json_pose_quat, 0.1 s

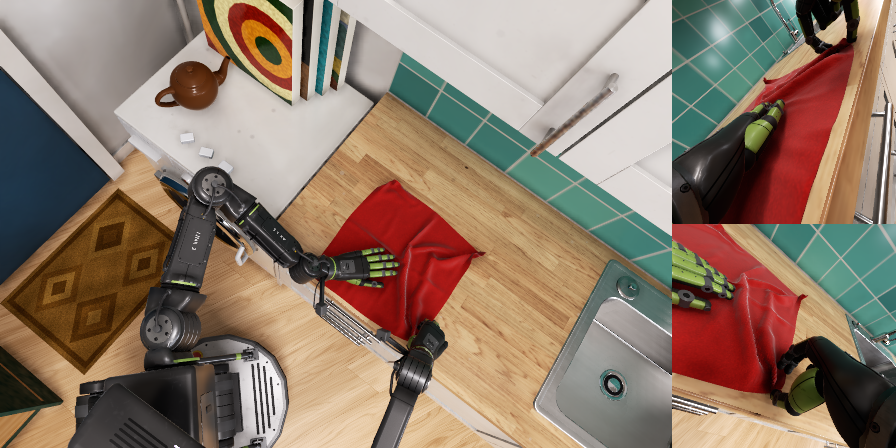R 615 137 925, 3 1 -100, 79 61 3, 31, tips 15 24 124, 23 70 126, 7 70 125, -10 40 66, -21 40 59. L 503 322 868, 32 2 -95, -95 -1 -32, 30, tips 55 -104 74, 27 -143 97, 5 -154 102, -18 -145 97, -40 -123 85. Camera 279 129 2083, 14 28 -95, 98 -14 10
{"right": {"position": [0.615, 0.137, 0.925], "rotation": [0.010, 0.440, 0.898, 0.011], "gripper": 0.031, "thumb": [0.015, 0.024, 0.124], "index": [0.023, 0.070, 0.126], "middle": [0.007, 0.070, 0.125], "ring": [-0.010, 0.040, 0.066], "little": [-0.021, 0.040, 0.059]}, "left": {"position": [0.503, 0.322, 0.868], "rotation": [0.120, -0.701, 0.694, -0.110], "gripper": 0.030, "thumb": [0.055, -0.104, 0.074], "index": [0.027, -0.143, 0.097], "middle": [0.005, -0.154, 0.102], "ring": [-0.018, -0.145, 0.097], "little": [-0.040, -0.123, 0.085]}}

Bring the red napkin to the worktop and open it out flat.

{"right": {"position": [0.615, 0.136, 0.922], "rotation": [0.010, 0.441, 0.898, 0.012], "gripper": 0.032, "thumb": [0.015, 0.023, 0.125], "little": [-0.021, 0.040, 0.058]}, "left": {"position": [0.503, 0.322, 0.865], "thumb": [0.055, -0.104, 0.075], "ring": [-0.017, -0.145, 0.098]}}
